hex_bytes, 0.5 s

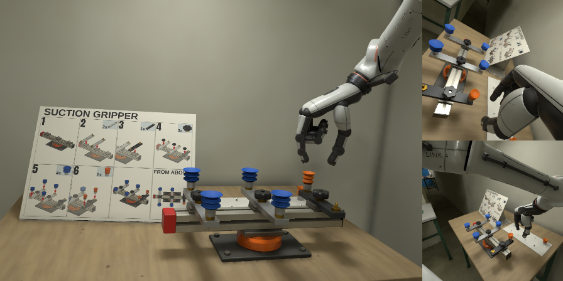R 283 175 926, 0 100 -1, -99 0 13, 25, tips 21 34 176, 21 100 178, 9 62 106, -14 56 93, -30 56 85. Base. Camera 363, 1 16 99, 100 -6 0

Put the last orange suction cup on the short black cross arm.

2A283E956803805A6BD08800800800800800800800800800800800800800800800800800800
